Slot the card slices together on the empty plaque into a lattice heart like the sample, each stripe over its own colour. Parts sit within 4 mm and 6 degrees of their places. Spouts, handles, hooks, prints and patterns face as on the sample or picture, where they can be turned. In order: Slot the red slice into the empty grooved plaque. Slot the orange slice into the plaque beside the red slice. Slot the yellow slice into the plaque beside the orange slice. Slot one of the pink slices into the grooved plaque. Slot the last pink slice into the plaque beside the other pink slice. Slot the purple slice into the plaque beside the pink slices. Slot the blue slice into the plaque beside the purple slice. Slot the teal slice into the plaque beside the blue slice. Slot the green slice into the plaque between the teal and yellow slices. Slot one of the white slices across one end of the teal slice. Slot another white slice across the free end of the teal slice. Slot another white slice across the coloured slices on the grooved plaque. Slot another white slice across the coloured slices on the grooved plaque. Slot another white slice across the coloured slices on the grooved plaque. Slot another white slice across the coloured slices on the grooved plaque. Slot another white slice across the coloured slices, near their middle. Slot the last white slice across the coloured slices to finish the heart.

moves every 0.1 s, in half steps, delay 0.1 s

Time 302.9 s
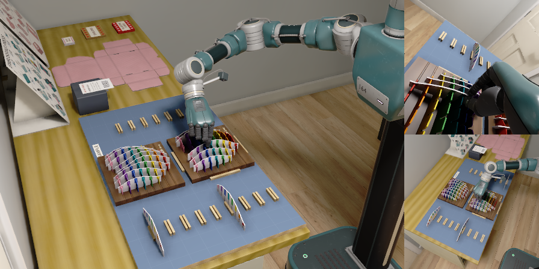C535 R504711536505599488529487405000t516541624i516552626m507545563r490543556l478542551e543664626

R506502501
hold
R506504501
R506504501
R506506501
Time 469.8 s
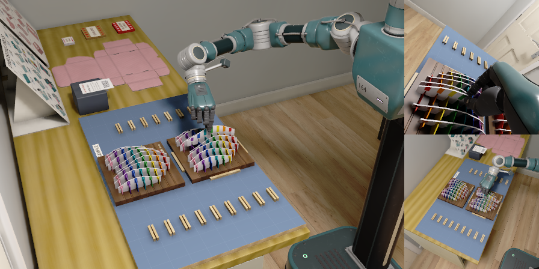C535 R505705548505598483525482405000t515541624i517552625m506545562r490543556l478542551e551668635

hold
hold
hold
hold
R502502499500500497500
R500502497499500496500
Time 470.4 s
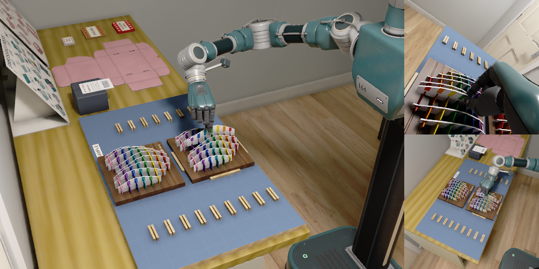C535 R505705548505598483525482405000t515541624i517552625m506545562r490543556l478542551e551668635

R500502497
R502502499
R503504500
hold
R504504499
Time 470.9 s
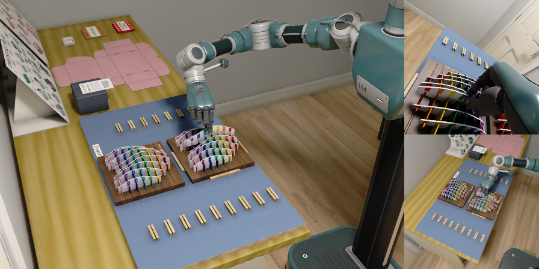C535 R505706548507598482525481405000t515541624i517552625m506545562r490543556l478542551e551668634

R504506499
R503506497
hold
R503504497502500499500
R503506497
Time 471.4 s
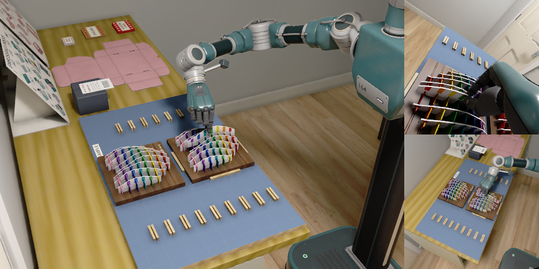C535 R505706548507598482525481405000t515541624i517552625m506545562r490543556l478542551e551668634

hold
R503506500
R502500499
hold
hold
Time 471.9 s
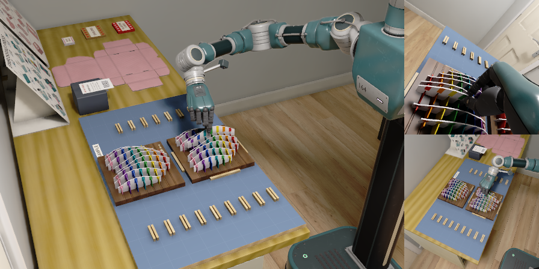C535 R505706548508598483525481405000t515541624i517552625m506545562r490543556l478542551e551669634

hold
hold
hold
R502502499500500503500
R500500497501500504500
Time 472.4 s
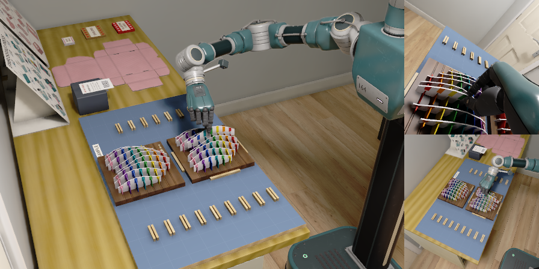C535 R505706548508598483525482405000t515541624i517552625m506545562r490543556l478542551e551669634

R503500497501502507500
hold
R504500499499500506500
R503502497
hold
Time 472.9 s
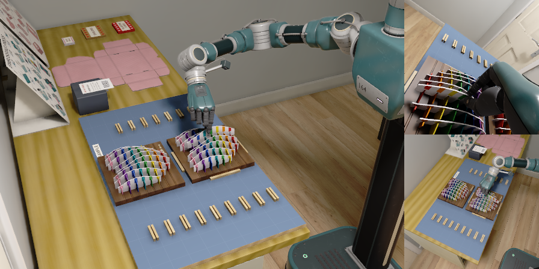C535 R505706548503598483525483405000t515541624i517552625m506545562r490543556l478542551e552668635

R504504499
hold
R503504500
R500502500
hold
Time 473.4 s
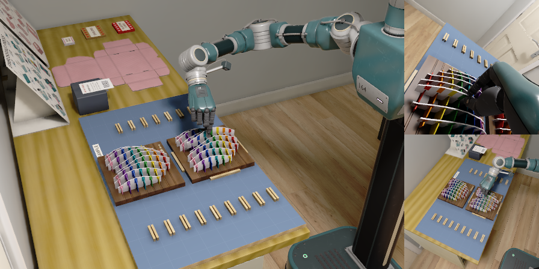C535 R505707548503598483525483405000t515541624i517552625m506545562r490543556l478542551e552668635

R500504497
hold
R502506499
hold
R504504499
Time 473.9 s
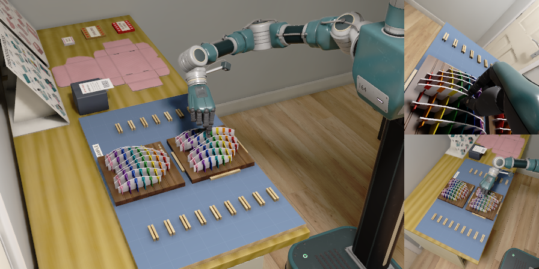C535 R505708548503598483525483405000t515541624i517552625m506545562r490543556l478542551e552669635

R503502500
hold
R502502499
hold
R503502497
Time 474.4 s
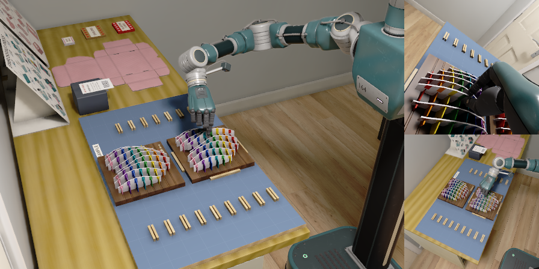C535 R505708548503598483525483405000t515541624i517552625m506545562r490543556l478542551e552669635

hold
hold
hold
hold
R504500502
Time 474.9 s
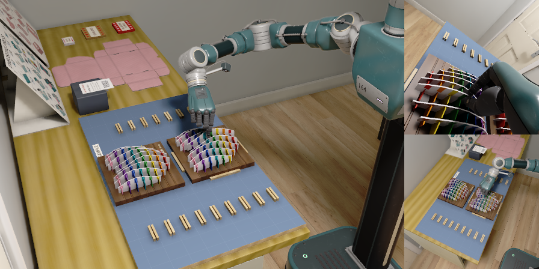C535 R505708548503598483525483405000t515541624i517552625m506545562r490543556l478542551e552669635

R504500502497500500500
hold
R502502499
R500502497501500502500
hold
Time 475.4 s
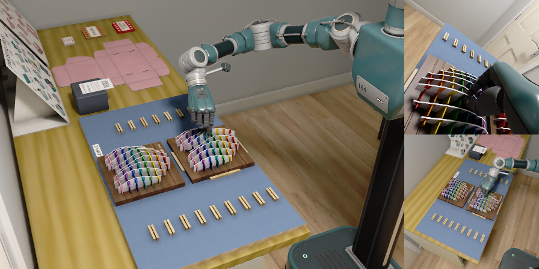C535 R505708548503598481525481405000t515541624i517552625m506545562r490543556l478542551e552669636

R503502497504500502500
R503504497
R506504498
R504504499
R503500497
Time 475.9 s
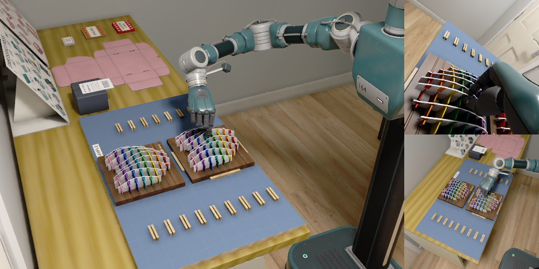C535 R505709548502599483525483405000t515541624i517552625m506545562r490543556l478542551e552669635

hold
hold
hold
hold
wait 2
R507500499497500500500
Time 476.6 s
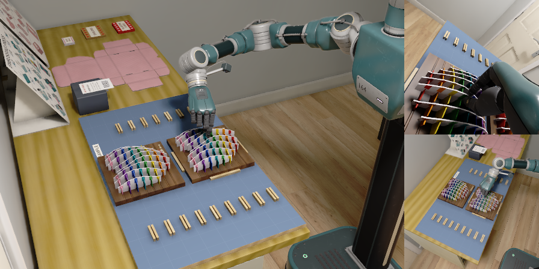C535 R505709548502599483525484405000t515541624i517552625m506545562r490543556l478542551e552669635

hold
R507500502497500500500
hold
R503502500497500500500
R502504499
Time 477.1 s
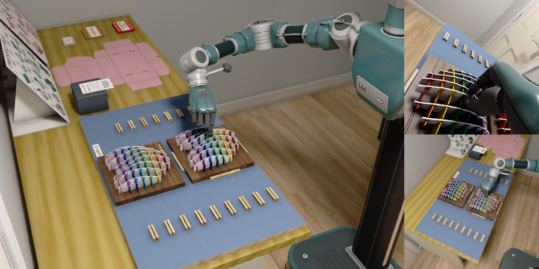C535 R505709548502598482525482405000t515541624i517552625m506545562r490543556l478542551e553669636

R502502499500500500500
R500500497504500502500
R502502496
hold
R504502499501500502500
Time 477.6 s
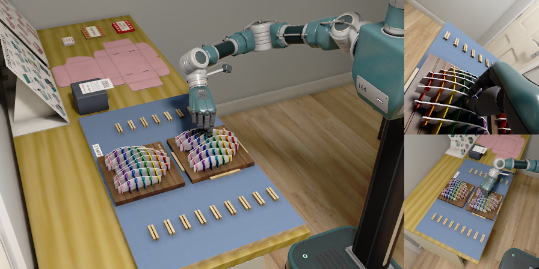C535 R505709548502598482525482405000t515541624i517552625m506545562r490543556l478542551e553669636

hold
R506502501499500498500
R503504500496500498500
hold
R503504500t505516494
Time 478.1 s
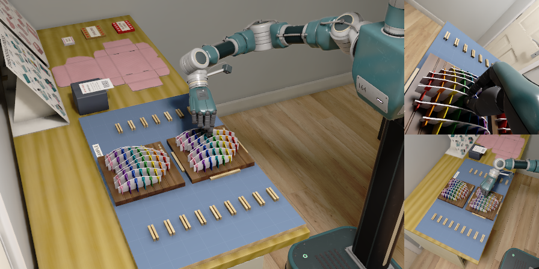C535 R505710548502598481525481405000t515541624i517552625m506545562r490543556l478542551e553669636

R502504499
R503506497503500500500
hold
R502498499500500500500
R503500497500500500500
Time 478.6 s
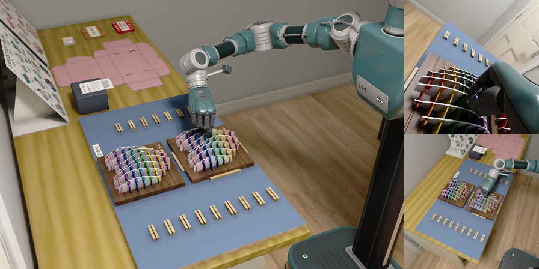C535 R505710548502598482525482405000t515541624i517552625m506545562r490543556l478542551e553670636

hold
hold
hold
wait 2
R503502497503498500500
R504500499
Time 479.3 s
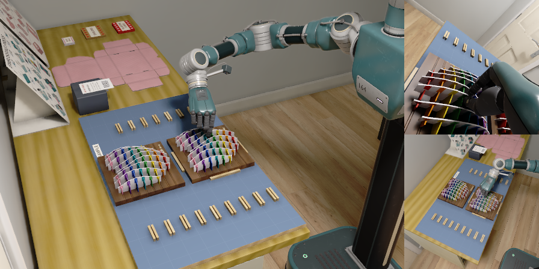C535 R505710548502598482525482405000t515541624i517552625m506545562r490543556l478542551e553670636

R504500502500498500500
R505500503497498500500
R504502502
R501504502499500498500
hold
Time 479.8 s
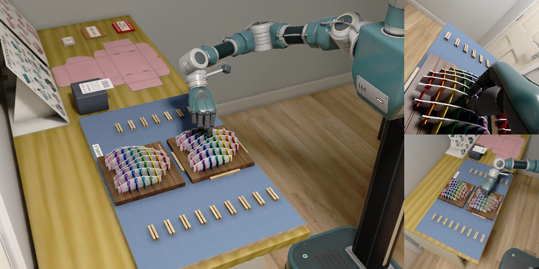C535 R505710548502598481526482405000t515541624i517552625m506545562r490543556l478542551e553670636

R502504499
R503504497503500500500
R503504497504500502500
R504506499
hold
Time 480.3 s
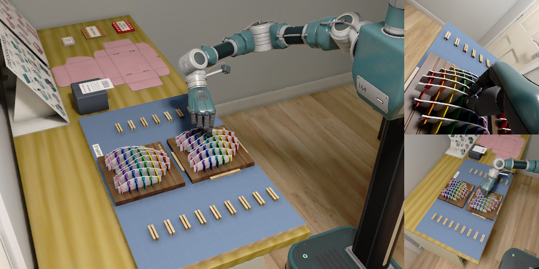C535 R505710548502598482526482405000t515541624i517552625m506545562r490543556l478542551e552670635

R506508501
R503500497
hold
hold
hold
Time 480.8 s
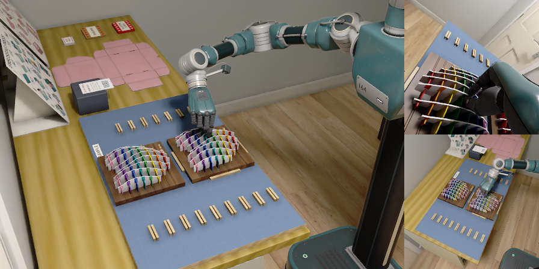C535 R505710548502598483526483405000t515541624i517552625m506545562r490543556l478542551e552670635

hold
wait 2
R506500501496500498500
R505500503
R507500505496500498500
R505500503497498500500
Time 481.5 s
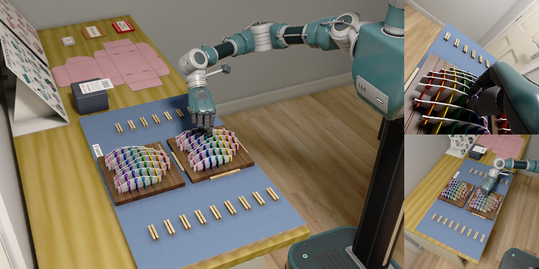C535 R505710548503598481526481405000t515541624i517552625m506545562r490543556l478542551e553670635

hold
R503502500500500500500
hold
hold
R503500497506500501500
R501500494511500501500
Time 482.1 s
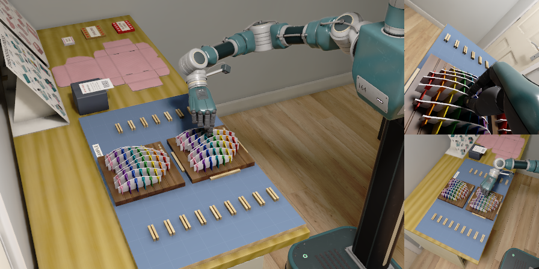C535 R505710548503598480527479406000t515541624i517552625m506545562r490543556l478542551e553670636

R499498493515500503500
R501496494514502504500
R502496496508502504500
hold
hold
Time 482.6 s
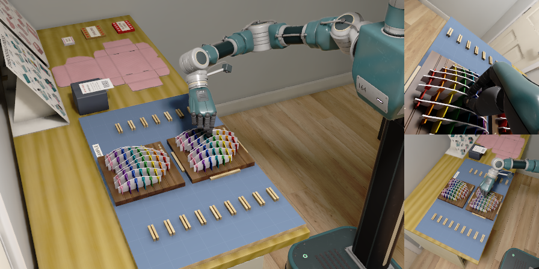C535 R505710548501599489526490404000t515541624i517552625m506545562r490543556l478542551e551669634

hold
R502500499496498498500
R503500500492498496500
R501500502491500495500
R501498502492500496500
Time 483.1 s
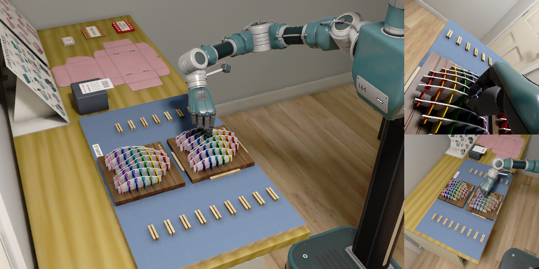C535 R505710548503599486527486405000t515541624i517552625m506545562r490543556l478542551e551670634

hold
hold
hold
hold
R503498500503500500500
R503498500504500502500
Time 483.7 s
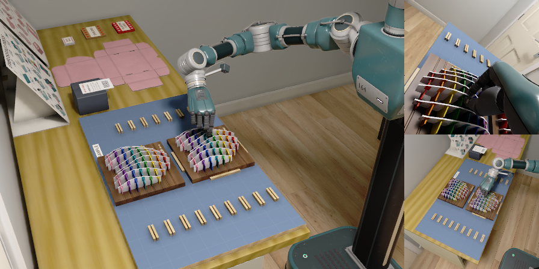C535 R505710548504598483527483405000t515541624i517552625m506545562r490543556l478542551e552670634

R503498500
R503498500
hold
hold
hold
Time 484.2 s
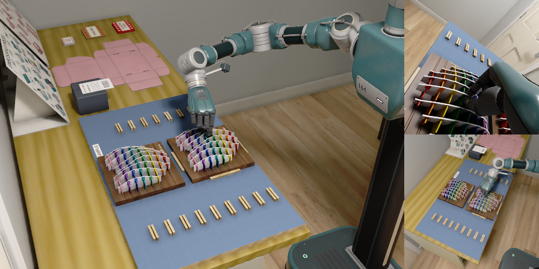C535 R505709548503599485527484405000t515541624i517552625m506545562r490543556l478542551e552670634

R504502499
R504504499
R503504500
R502504499
R502504499
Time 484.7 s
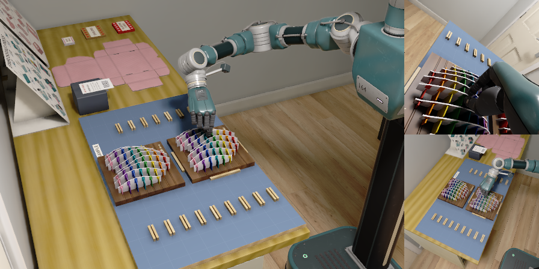C535 R505710548503599485527484405000t515541624i517552625m506545562r490543556l478542551e552670634

R502504499
R502504499
R502504499
R502504499
R503504497
